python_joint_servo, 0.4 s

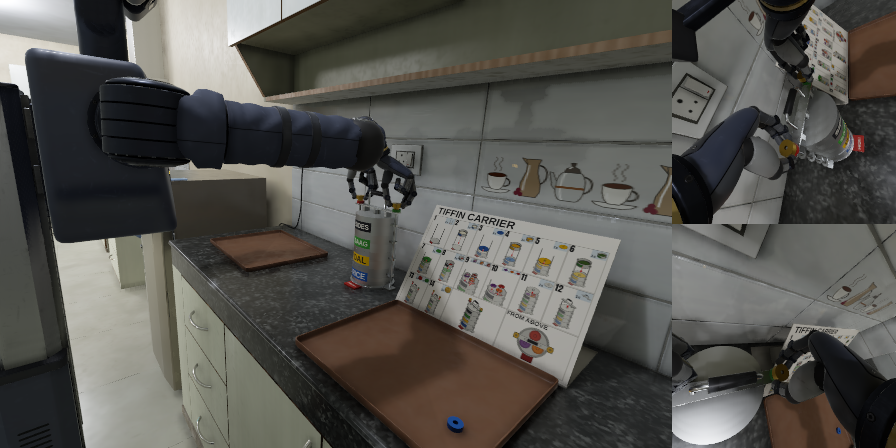R joints 87 12 -79 62 45 -95 84, 703 -107 268, 0 -1 -100, 78 -63 0, 22, tips 15 27 125, 24 64 126, 6 65 126, -10 43 56, -22 42 50. L joints 85 16 -74 52 90 -64 -22, 707 48 267, 0 0 -100, -58 81 0, 22, tips 16 -28 124, 24 -65 125, 6 -65 125, -10 -42 56, -22 -42 51. Torso joints 800. Base. Camera -25 -743 426, 61 76 -23, 78 -62 4
right.servo_j([1.512, 0.204, -1.380, 1.081, 0.784, -1.662, 1.468])
right.gripper.move(0.022)
right.move_thumb(0.015, 0.027, 0.125)
right.move_index(0.024, 0.064, 0.126)
right.move_middle(0.006, 0.065, 0.126)
right.move_ring(-0.010, 0.043, 0.056)
right.move_little(-0.022, 0.042, 0.050)
left.servo_j([1.488, 0.279, -1.288, 0.902, 1.578, -1.118, -0.390])
left.gripper.move(0.022)
left.move_thumb(0.016, -0.028, 0.124)
left.move_index(0.024, -0.065, 0.125)
left.move_middle(0.006, -0.065, 0.125)
left.move_ring(-0.010, -0.042, 0.056)
left.move_little(-0.022, -0.042, 0.051)
torso.move(0.800)
base.move(0.000, 0.000, 0.000)

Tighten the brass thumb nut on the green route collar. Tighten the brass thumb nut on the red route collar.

right.servo_j([1.474, 0.393, -1.335, 1.266, 0.922, -1.336, 0.923])
right.gripper.move(0.027)
right.move_thumb(0.015, 0.026, 0.124)
right.move_index(0.024, 0.066, 0.125)
right.move_middle(0.006, 0.067, 0.125)
right.move_ring(-0.010, 0.042, 0.056)
right.move_little(-0.021, 0.041, 0.051)
left.servo_j([1.489, 0.297, -1.307, 0.948, 1.536, -1.092, -0.283])
left.gripper.move(0.026)
left.move_thumb(0.016, -0.027, 0.124)
left.move_index(0.024, -0.067, 0.125)
left.move_middle(0.006, -0.067, 0.125)
torso.move(0.801)
